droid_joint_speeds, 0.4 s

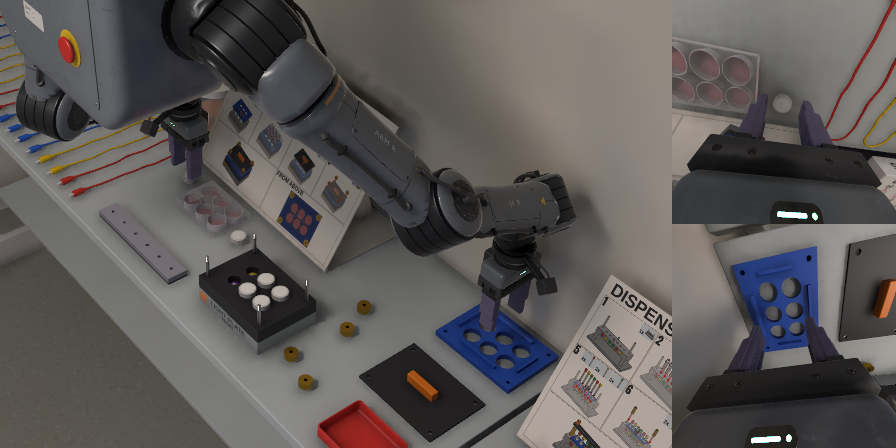R joints 32 30 -42 52 -61 -41 -12, 490 -329 84, 0 0 -100, -100 -2 0, 58. L joints -11 -5 22 86 2 -75 -24, 318 360 45, 0 0 -100, 0 100 0, 45. Torso joints 727. Base. Camera -609 -1149 1381, 51 58 -64, 77 -63 4

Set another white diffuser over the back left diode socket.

[0.00, 0.00, 0.00, 0.00, 0.00, 0.00, 0.00, 0.39, 0.03, 0.02, -0.01, -0.14, 0.00, 0.12, 0.01, 0.52, 0.000, 0.000, 0.000, 0.000]
